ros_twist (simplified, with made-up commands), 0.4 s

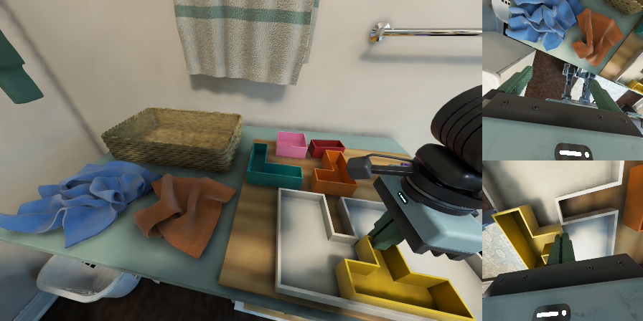R 384 -234 51, 0 1 -100, 98 -19 0, 2. L 414 264 287, 0 0 -100, 0 -100 0, 110. Base. Camera 256 0 328, 78 0 -63, 0 -100 0

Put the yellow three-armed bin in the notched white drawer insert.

right_twist: {linear: {x: 0.000, y: 0.000, z: 0.000}, angular: {x: 0.00, y: 0.00, z: 0.00}}
right_gripper: {position: 0.019}
left_twist: {linear: {x: 0.000, y: 0.000, z: 0.000}, angular: {x: 0.00, y: 0.00, z: 0.00}}
left_gripper: {position: 0.110}
cmd_vel: {linear: {x: 0.000, y: 0.000}, angular: {z: 0.000}}
